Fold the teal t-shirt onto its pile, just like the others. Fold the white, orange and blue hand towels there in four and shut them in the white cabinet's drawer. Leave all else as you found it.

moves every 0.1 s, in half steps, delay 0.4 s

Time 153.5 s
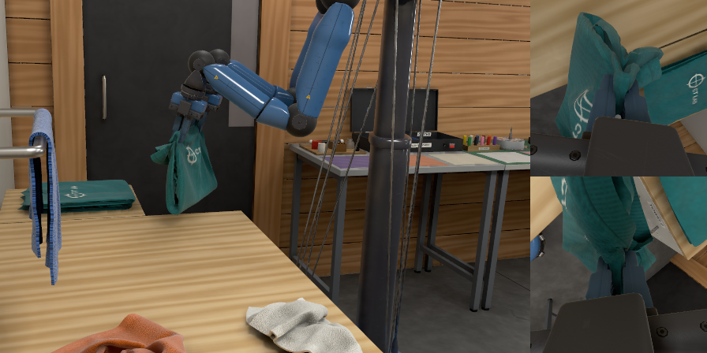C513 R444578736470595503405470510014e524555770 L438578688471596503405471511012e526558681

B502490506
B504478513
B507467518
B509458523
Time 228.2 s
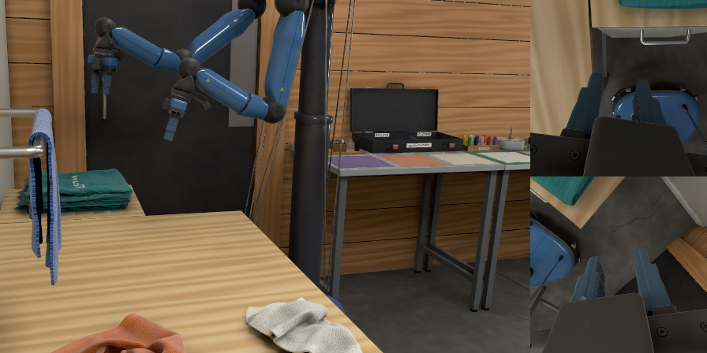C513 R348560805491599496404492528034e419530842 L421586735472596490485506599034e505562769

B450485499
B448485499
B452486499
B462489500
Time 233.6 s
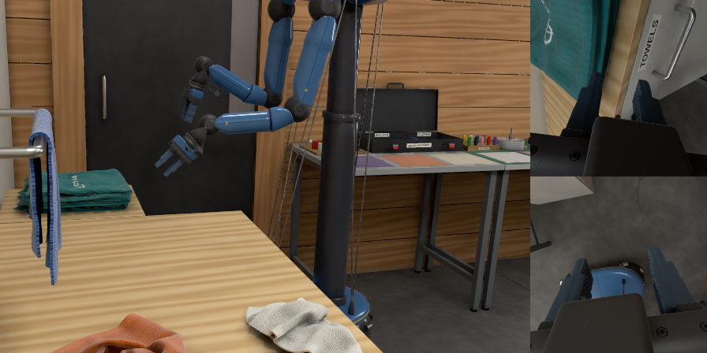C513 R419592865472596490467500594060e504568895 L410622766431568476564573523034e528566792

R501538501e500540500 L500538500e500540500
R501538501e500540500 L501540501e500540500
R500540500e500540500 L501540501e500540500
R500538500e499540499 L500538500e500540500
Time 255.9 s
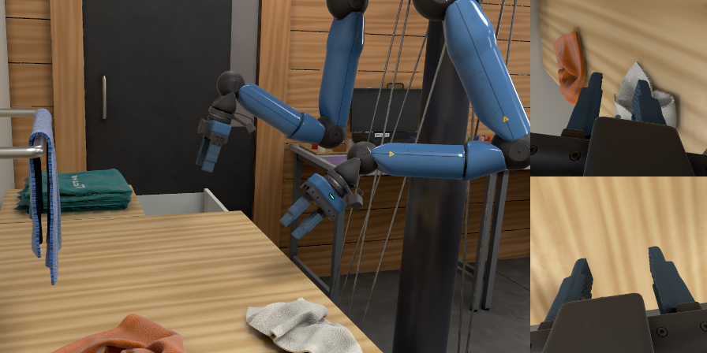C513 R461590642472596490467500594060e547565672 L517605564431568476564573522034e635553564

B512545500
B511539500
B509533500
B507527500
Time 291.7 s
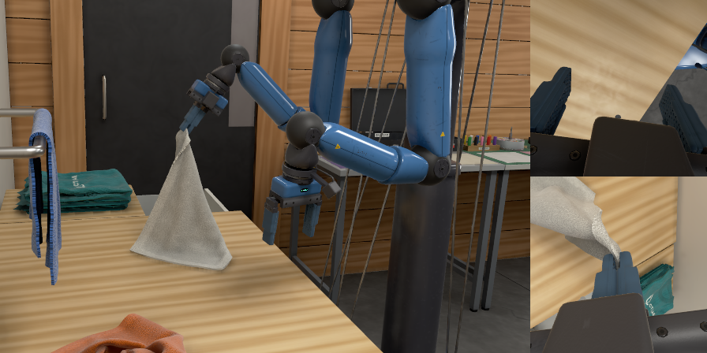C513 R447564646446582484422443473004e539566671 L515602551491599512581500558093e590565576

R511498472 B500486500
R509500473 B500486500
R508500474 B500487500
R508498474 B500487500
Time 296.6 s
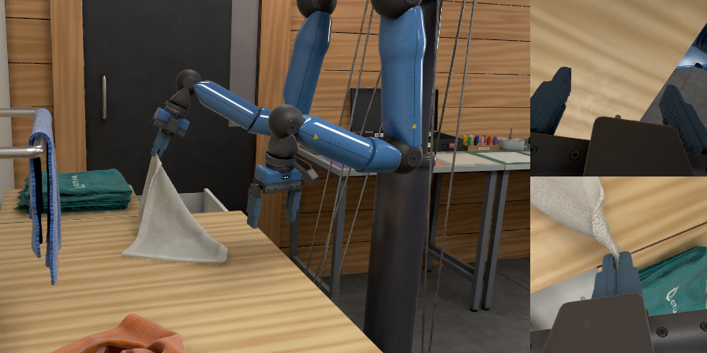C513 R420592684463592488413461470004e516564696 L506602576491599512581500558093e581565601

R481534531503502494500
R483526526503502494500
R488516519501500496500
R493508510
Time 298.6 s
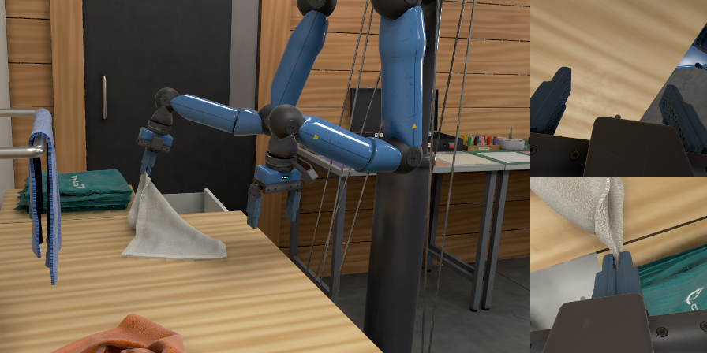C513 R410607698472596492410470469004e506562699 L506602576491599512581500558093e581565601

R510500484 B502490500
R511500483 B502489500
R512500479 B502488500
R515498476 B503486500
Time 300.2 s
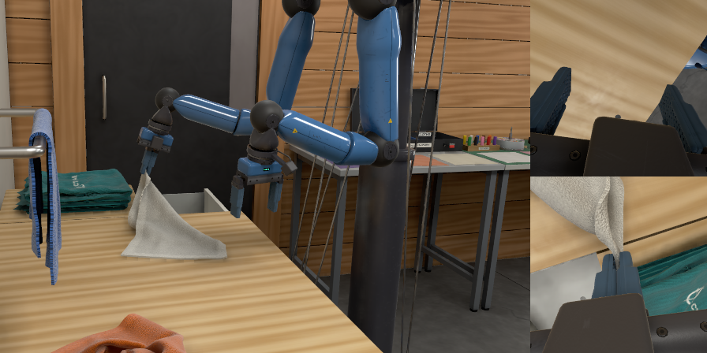C513 R410607698472596492410470469004e505564714 L495602594491599512581500558093e570565620

R510498487 B502492500
R507500490 B501494500
R506500491 B501496500
R504498493 B501497500
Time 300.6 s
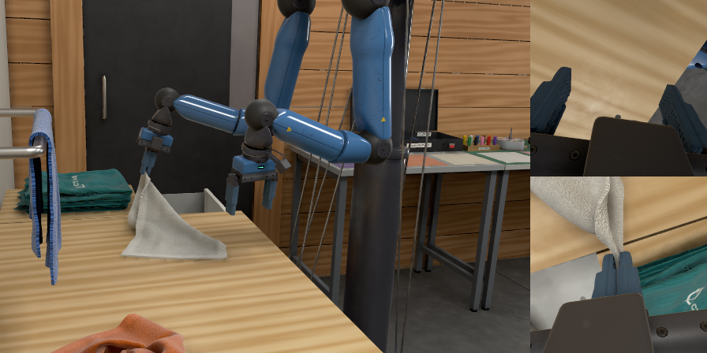C513 R410607698472596492410471469004e504564717 L493602598491599512581500558093e568565624

hold
hold
hold
hold
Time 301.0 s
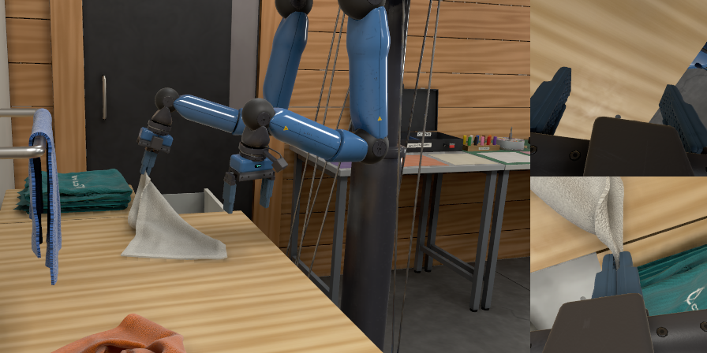C513 R410607698472596491410470469004e504565719 L491602601491599512581500558093e566565627

R500498500 L500504500
R500498500e497512500 L500512500e500512500
R500498500e496524499 L500520500e500524500
Re493530499 L500526500e500530500
Re491532497 L500530500e500532500
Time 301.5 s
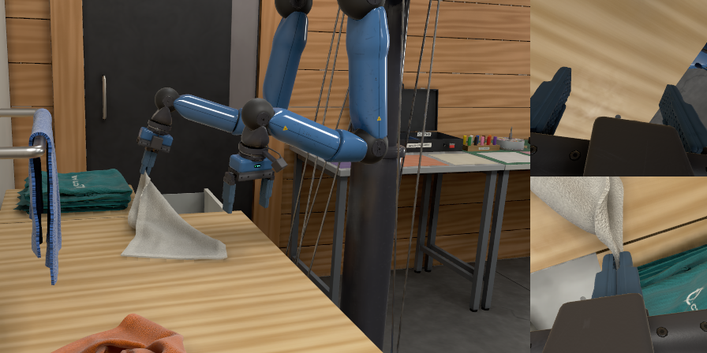C513 R410607698472596492410471469004e503565719 L491602601491599512581500558093e566565627

Re490534499 L500534500e500536500
Re489536497 L500536500e500538500
Re489536497 L500536500e500538500
Re489534497 L500534500e500536500
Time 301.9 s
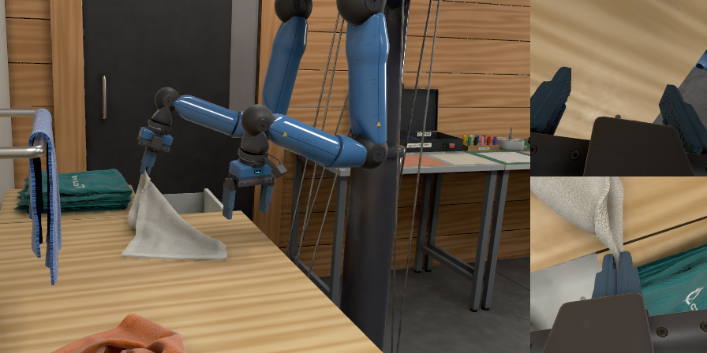C513 R410607698472596491410470469004e503569719 L491607601491599512581500558093e566569627

R500500500e489528497 L500530500e500530500
Re491522497 L500524500e500524500
R500500500e493516499 L500518500e500518500
Re496510499 L501510501e500510500
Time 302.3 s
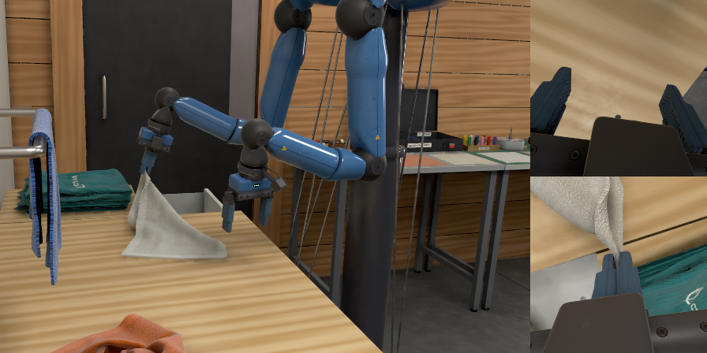C513 R410607698472595491410470469004e500578719 L491616601491599512581500558093e566579627

hold
hold
hold
hold
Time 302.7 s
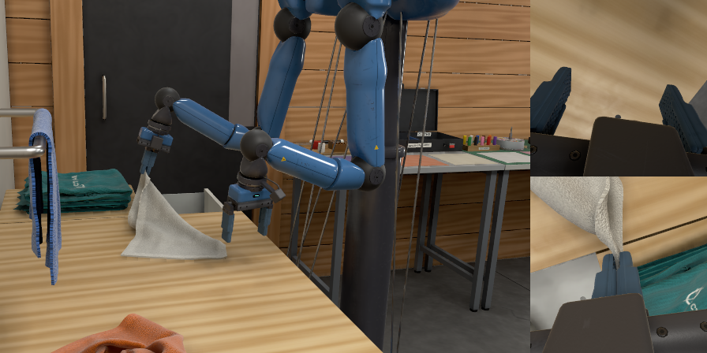C513 R410607698472596492410470469004e499582718 L491621601491599512581500558093e566583627

hold
L478502509499506499460
L452504518496512499460
L432508524496516499460
L420510528494520497500
L416508532494522497460
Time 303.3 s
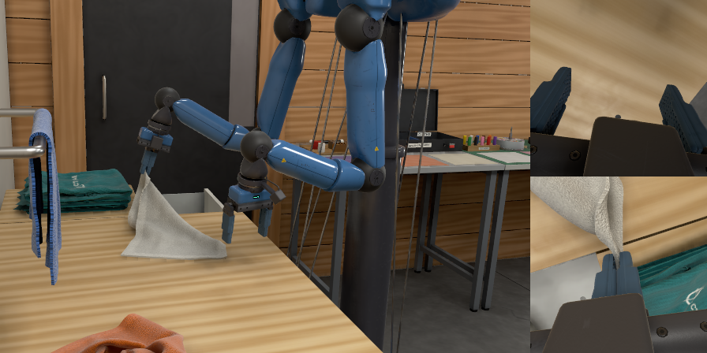C513 R410607698472596491410470469004e498582718 L490621601491599512582500558093e565584626

L416508532494522500469
L417508531494520500500
L417508531494520497500
L417508531494522497500
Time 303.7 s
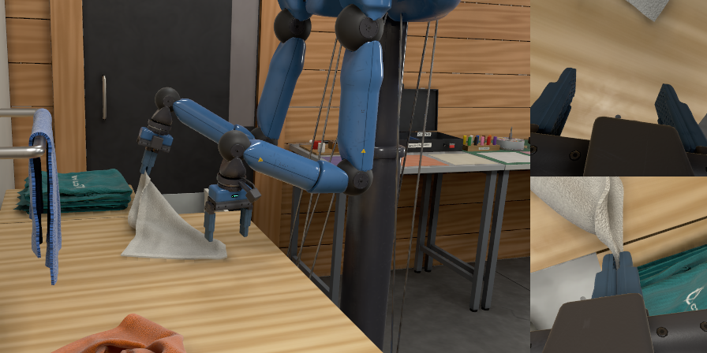C513 R410607698472596492410471469004e498582718 L477623606494599510588500548077e555584621

L417508531494522500500
L417510531494522500500
L417514531496522499500
L420520528496520499500
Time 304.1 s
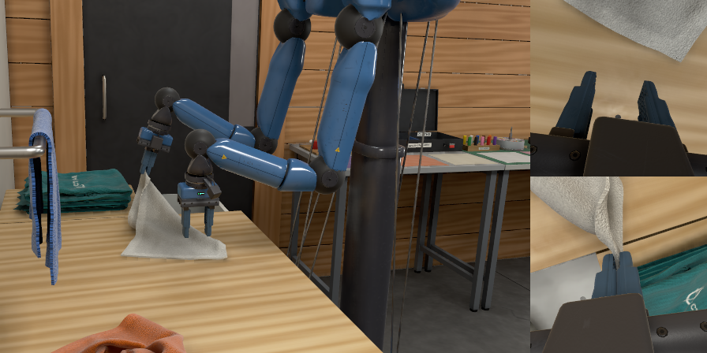C513 R410607698472596492410470469004e498582718 L456625614498600505595500531046e532582619

L424530524497518500500
L427542524499518501500
L432548521499518501500
L442544516500514503500
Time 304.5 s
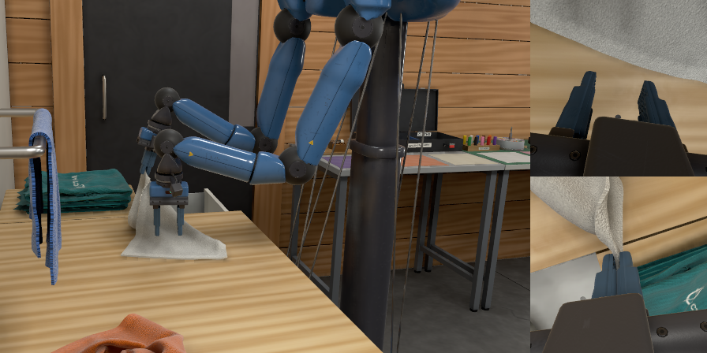C513 R410607698472596492410471469004e498582718 L439627620500600502599500516046e519578620

L455536512501510501500
L476520507501506501500
hold
L501500499
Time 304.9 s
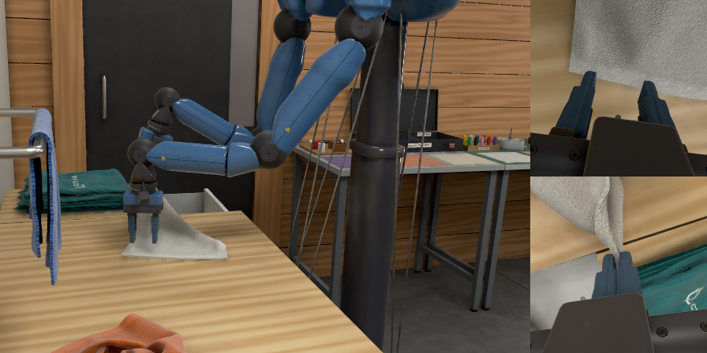C513 R410607698472596492410471469004e498582718 L421637626501600499600499500046e498566623

hold
L501500499
L506506500
L508512500
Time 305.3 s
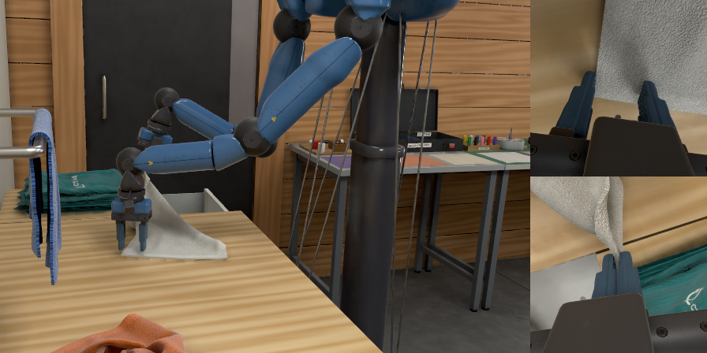C513 R410607698472596491410471469004e498582718 L417641627500600500600500497046e494562624

hold
L503502500
hold
hold
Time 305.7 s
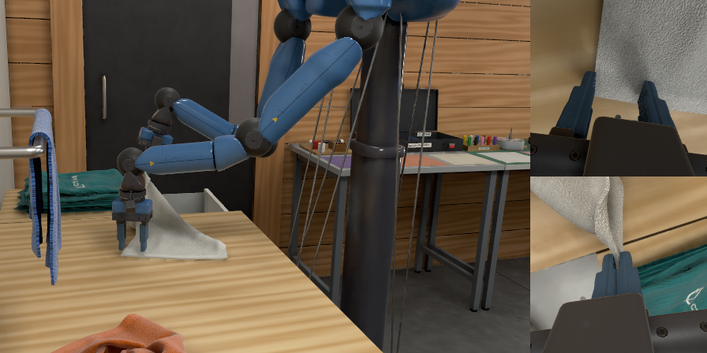C513 R410607698472596492410471469004e498582718 L417642627500600500600500497046e495563623

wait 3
L501498499
hold
hold
L500500500
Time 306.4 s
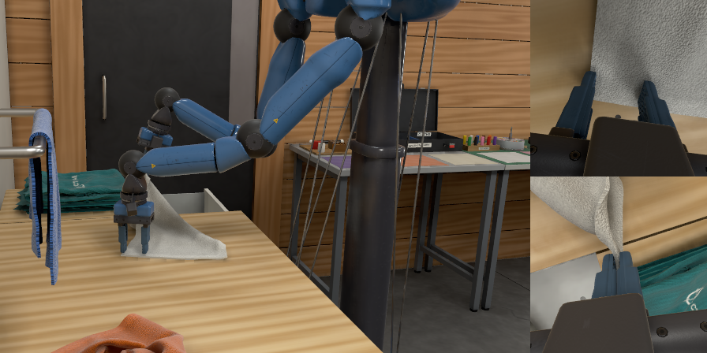C513 R410607698472596492410471469004e498582718 L418643627500600500600500497046e495563623

hold
L500502500
L500506500
L500508500
L500510500
L500514500
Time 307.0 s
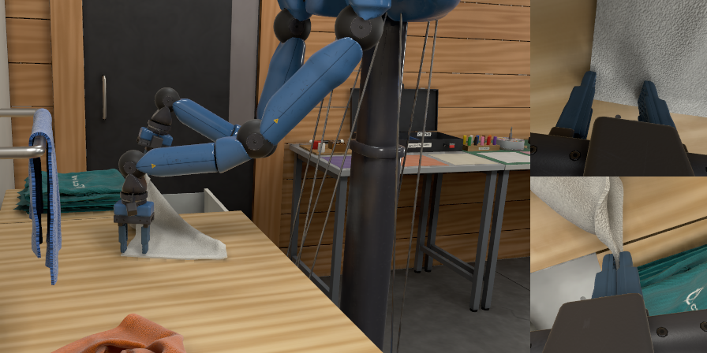C513 R410607698472596492410471469004e498582718 L418643627500600500600500497046e495563623

hold
hold
hold
L501512499
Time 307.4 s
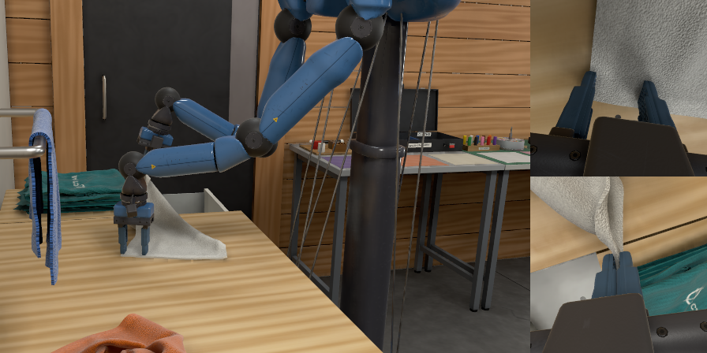C513 R410607698472595491410470469004e498582718 L418644627500600500600500497046e494562623

L503510500
hold
hold
hold
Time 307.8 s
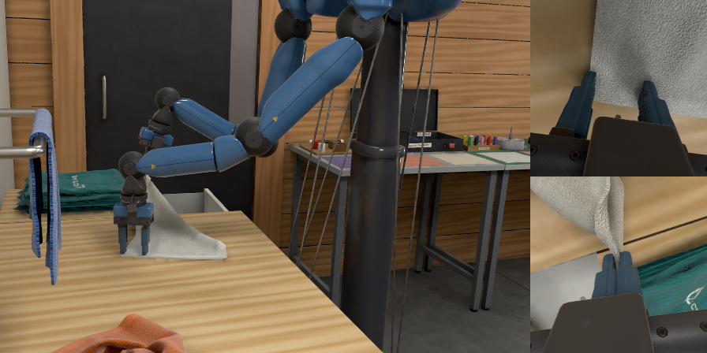C513 R410607698472596491410470469004e498582718 L418644627500600500600500497046e494562623

hold
hold
L500510500500500500492
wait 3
L503510500500500500492
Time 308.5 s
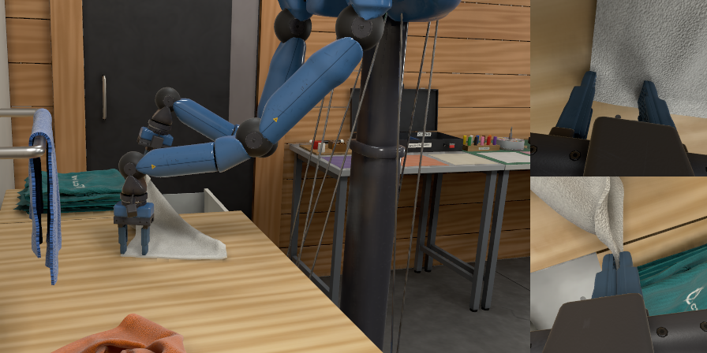C513 R410607698472596491410470469004e498582718 L418644627500600500600500497046e494562623

hold
L503512500500500500493
hold
L504510499499500499491
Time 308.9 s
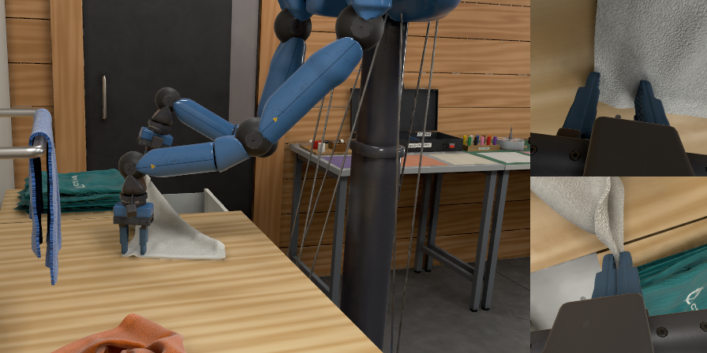C513 R410607698472596491410470469004e498582718 L418644627500600500600500497033e494562623

hold
L503510500500500500492
L503510500500500500492
L503510500500500500495
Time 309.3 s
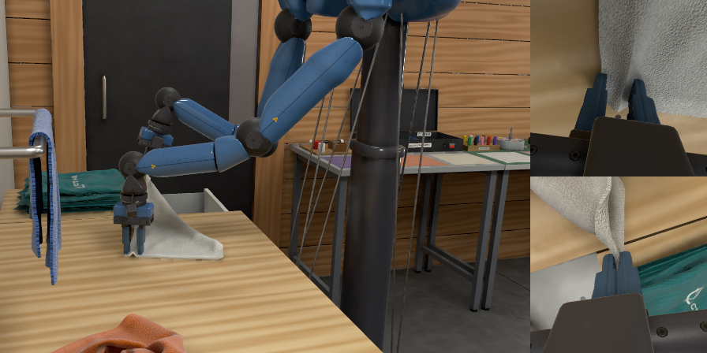C513 R410607698472596491410470469004e498582718 L418644627500600500600500497017e494562624

L503510500500500500495
L501510499501500499495
hold
hold
hold
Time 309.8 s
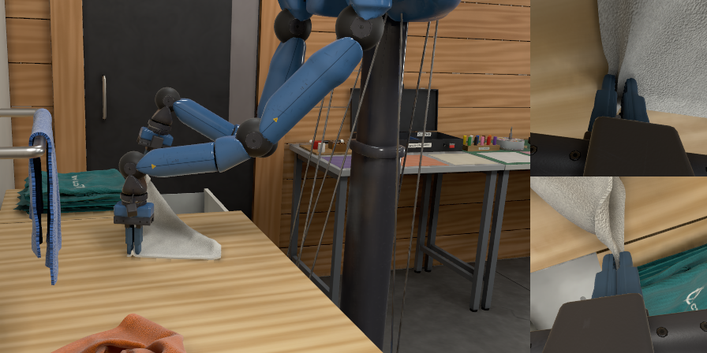C513 R410607698472596491410470469004e498582718 L418644627499600499600501497009e495563624

hold
L501508499500500500490
hold
hold
hold
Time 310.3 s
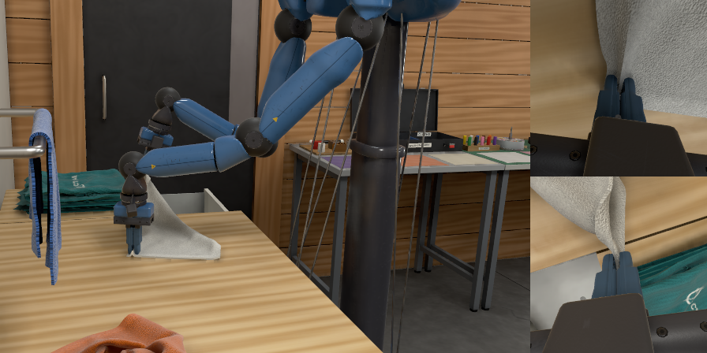C513 R410607698472596491410470469004e498582718 L418644627500600500600500497005e494562623

R500500497 L506496497499498501500
R501500493 L513482493499496504500
R504498490 L518466487499494504500
R507496487 L524452484497492506500
R510492481499500501500 L527446481497490509500
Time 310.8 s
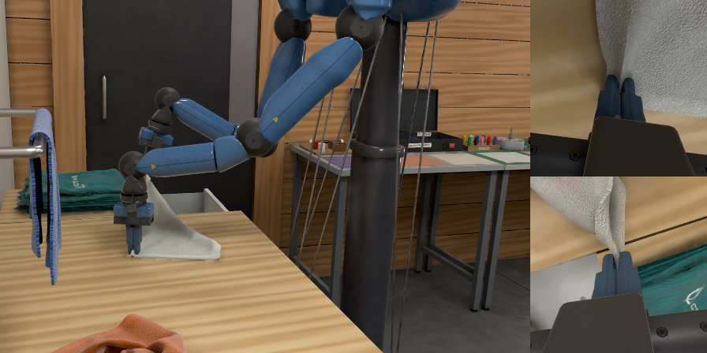C513 R410607698472596491410470469004e498582718 L418644627500600500600500497005e494563623

R511490477 L529446478497488511500
R510488476500500503500 L529446475497488514500
R509488473499500504500 L529448473497486514500
R509488470497498503500 L529448470497486514500
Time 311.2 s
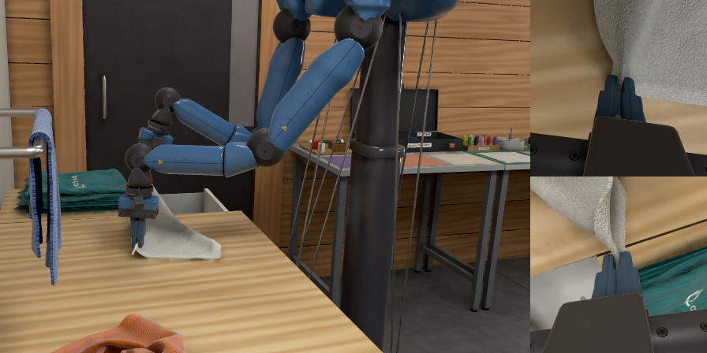C513 R411607696472596492410471469004e499582718 L421637625496600499600504501004e503569623

R509486470497498503500 L529450470497486514500
R509486470497500503500 L531450471497486514500
R511486472499500504500 L529448473499488516500
R509486473499498504500 L531448471499488516500
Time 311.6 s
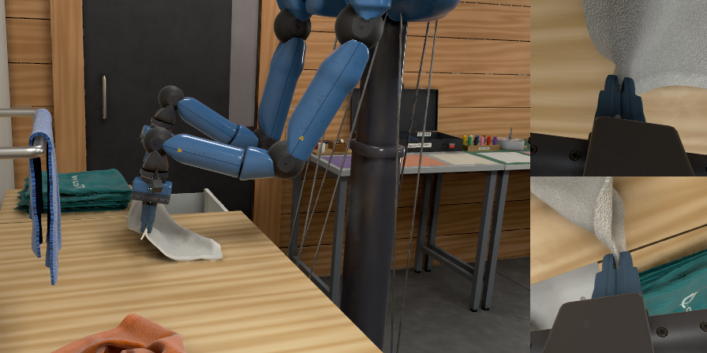C513 R413604690469595491410468469004e500583717 L428625619486599496598514510004e515576621

R511486472497498503500 L531448471499486513500
R509486473497500503500 L529450473497486511500
R508488474499500504500 L525454474497488514500
R507490479 L522464480499490510500
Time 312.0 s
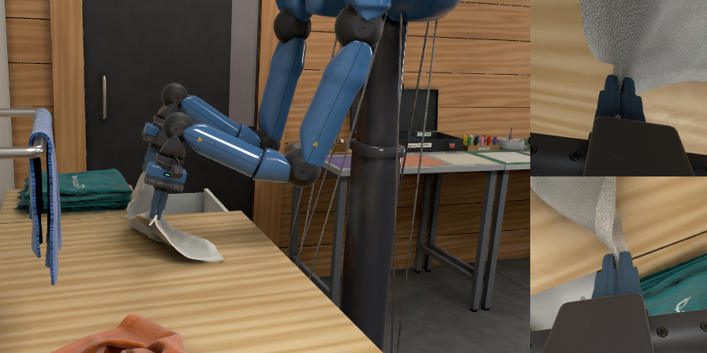C513 R415601684467594489412465469004e501583716 L434613613475597493595526519004e525580620

R505494486499500501500 L515474484499492507500
R503496491 L507486493
hold
hold
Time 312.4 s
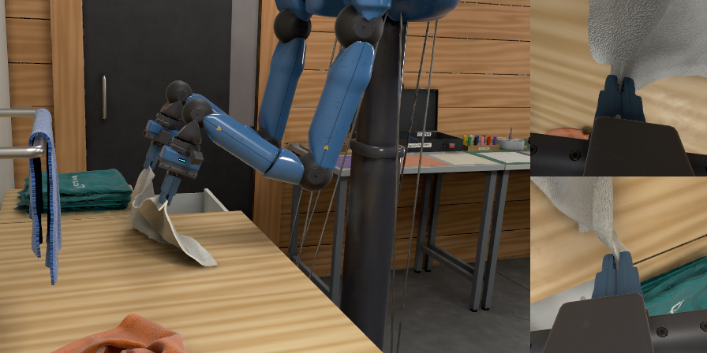C513 R417598678464592487413462469004e501583715 L441602607466593488589536528004e533582619

hold
hold
R500496500 L500496500
R500488500e500488500 L500486500e500488500
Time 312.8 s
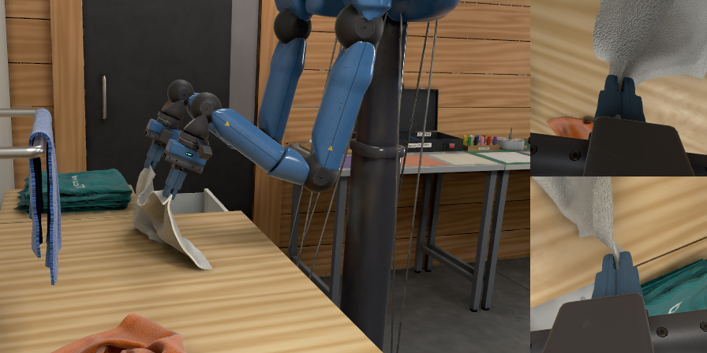C513 R418597675464592487413461469004e501583714 L443598605464592487587539531004e534582619

R501472501e501472501 L500472500e503472500
R501458501e500460500 L500458500e500460500
R501448501e496458499 L501448499e497458500
R500450500e496458499 L501450499e497458500
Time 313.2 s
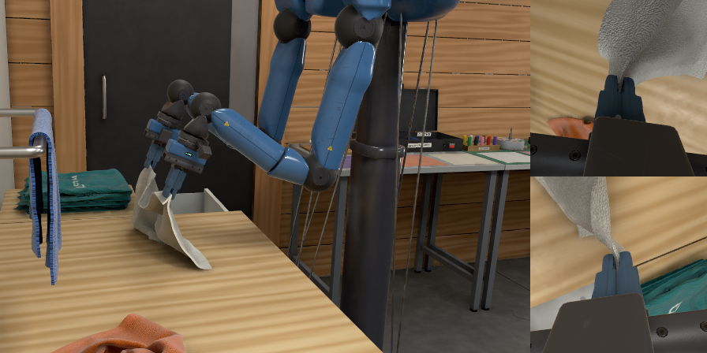C513 R418597675464592487413461469004e501582714 L443598605464592487587539531004e534581619

R499456499e499460499 L500456500e500460500
R500460500e500460500 L500460500e501460501
R500460500e501460501 L500460500e501460501
R500460500e501460501 L501460501e503460500
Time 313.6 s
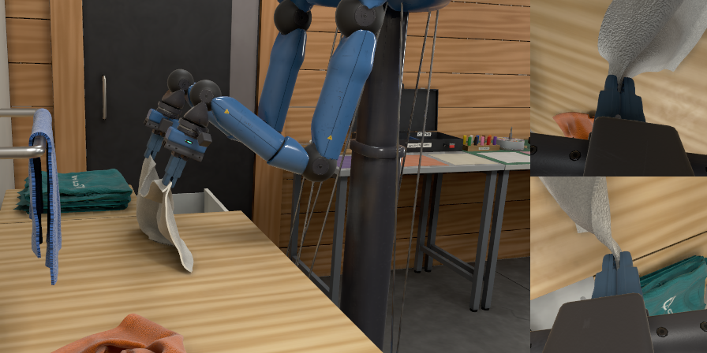C513 R418587676464592487413461469004e500572714 L443588605464592487587539531004e533572619

R500464500e504460501 L501466501e504460501
R500476500e507464504 L500476500e508464500
hold
hold
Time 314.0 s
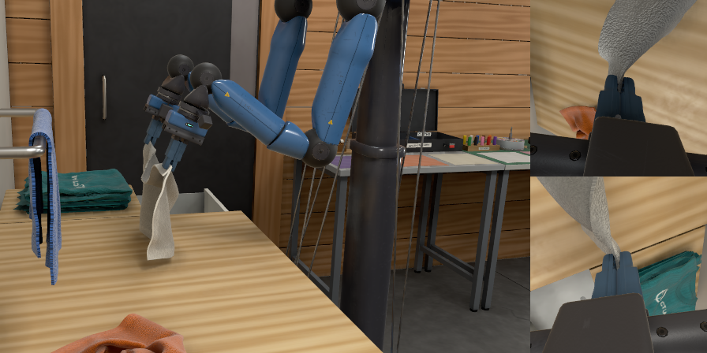C513 R418578675464592487413461469004e500563714 L443579605464592487587539531004e533563619

hold
R500498500
hold
hold
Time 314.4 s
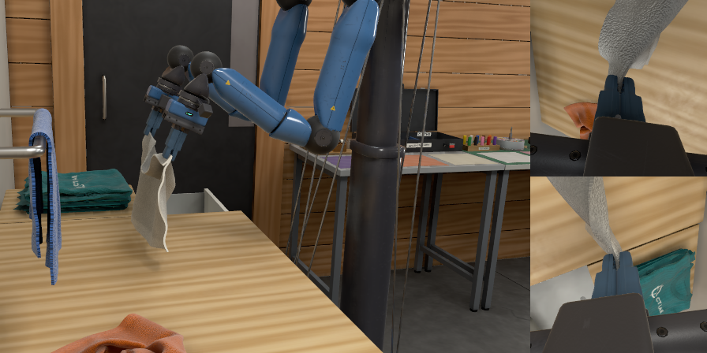C513 R418574675464592487413461469004e501558714 L443575605464592487587539531004e534558619

hold
hold
hold
hold
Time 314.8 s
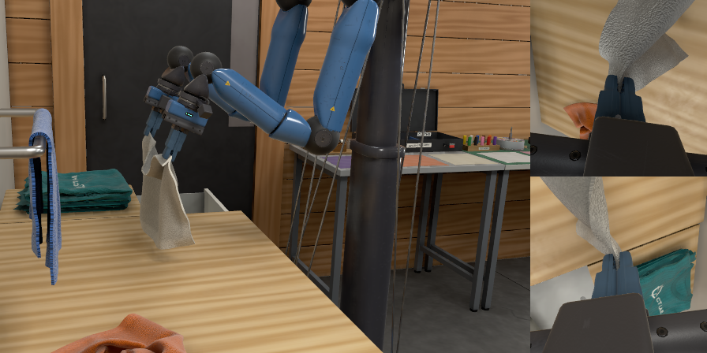C513 R418574675464592487413461469004e501559714 L443575605464592487587539531004e534559619

hold
hold
hold
hold
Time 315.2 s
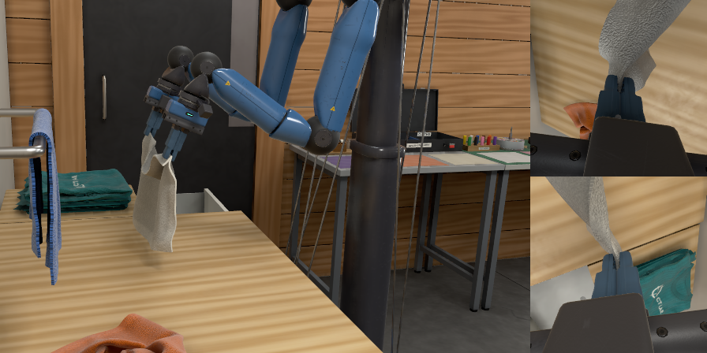C513 R418574675464592487413461469004e501559714 L443575605464592487587539531004e534559619

hold
hold
hold
hold
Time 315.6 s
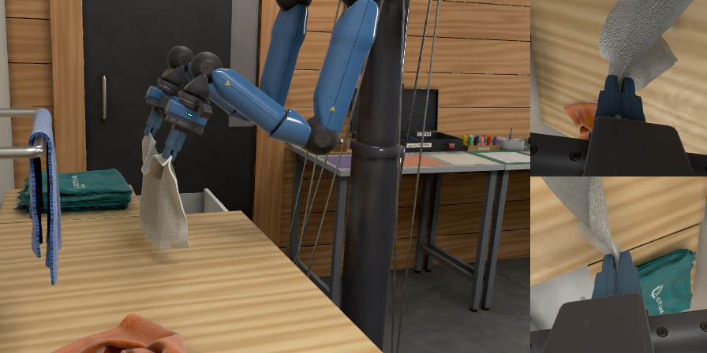C513 R418574675464592487413461469004e501559714 L443575605464592487587539531004e534559619

hold
hold
hold
hold
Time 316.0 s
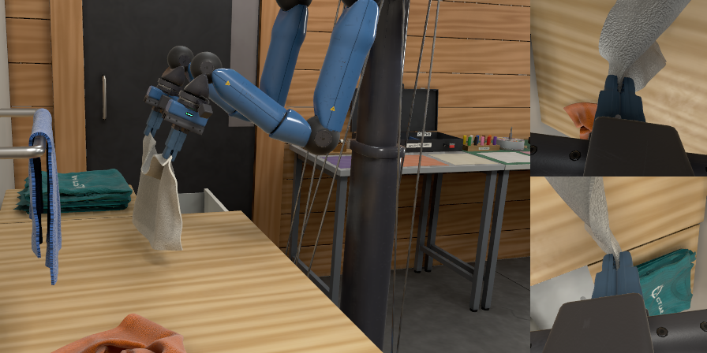C513 R418574675464592487413461469004e501559714 L443575605464592487587539531004e534559619

hold
hold
hold
hold
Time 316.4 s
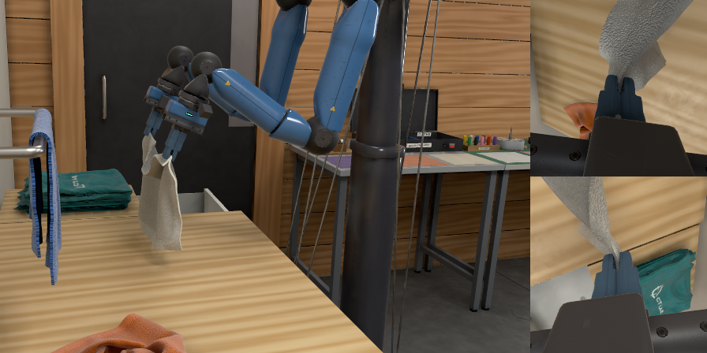C513 R418574675464592487413461469004e501559714 L443575605464592487587539531004e534559619

hold
hold
hold
hold
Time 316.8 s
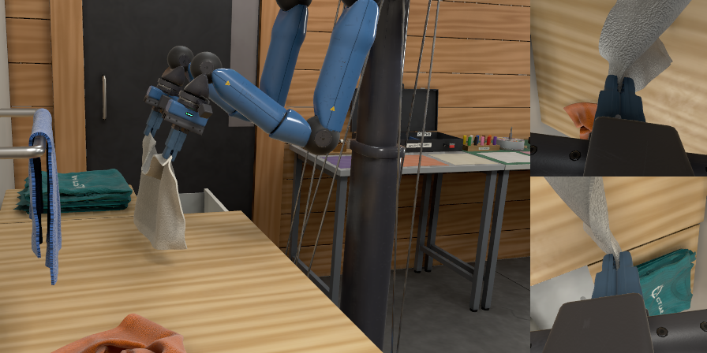C513 R418574675464592487413461469004e501559714 L443575605464592487587539531004e534559619

hold
hold
hold
hold
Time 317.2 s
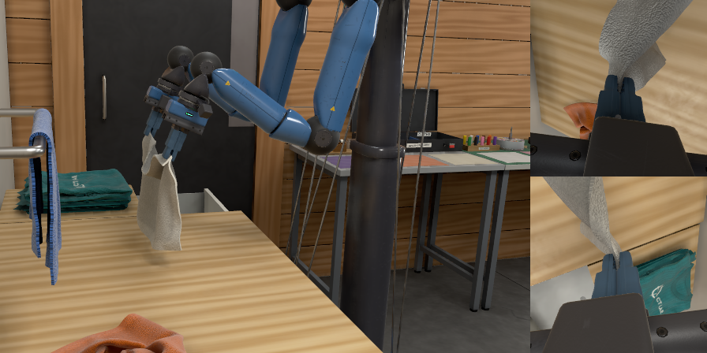C513 R418574675464592487413461469004e501559714 L443575605464592487587539531004e534559619

hold
hold
hold
hold
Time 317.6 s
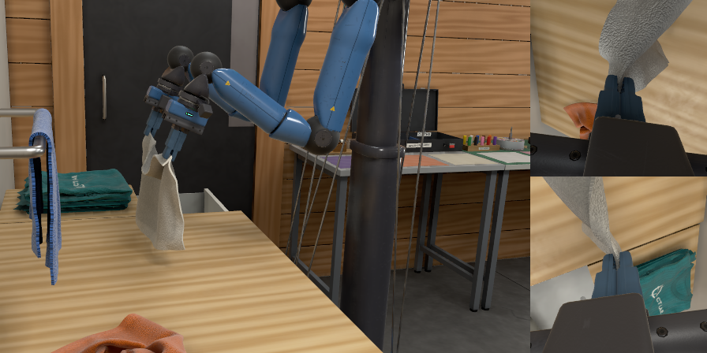C513 R418574675464592487413461469004e501559714 L443575605464592487587539531004e534559619

hold
hold
hold
hold
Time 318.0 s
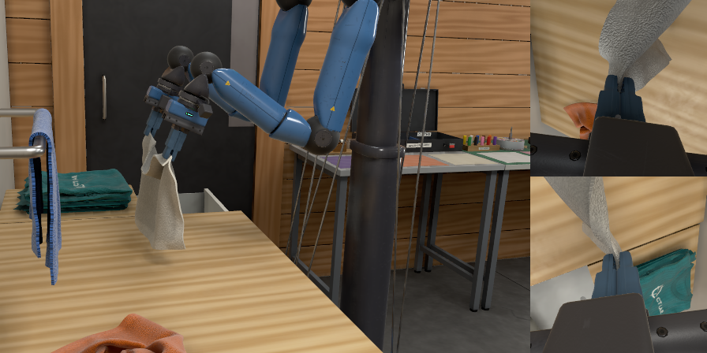C513 R418574675464592487413461469004e501559714 L443575605464592487587539531004e534559619

hold
hold
hold
hold
